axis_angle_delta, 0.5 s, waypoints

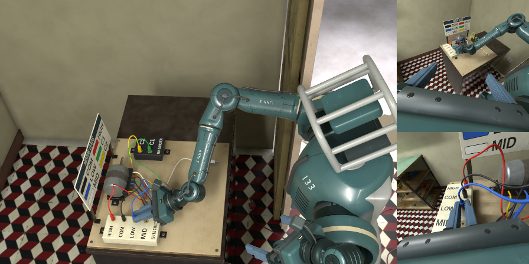R 620 25 58, 87 18 -47, 21 -98 1, 10. L 224 239 373, 67 -53 -52, -67 -74 -11, 110. Base. Camera 278 816 1398, 10 -65 -75, -99 -10 -5

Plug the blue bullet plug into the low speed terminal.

right position: -0.2 0.1 -1.9; rotation: -0.03 0.98 0.19 0.6; gripper: 0.0
left position: 0.1 0.0 0.0
base: 0.0 0.0 0.0
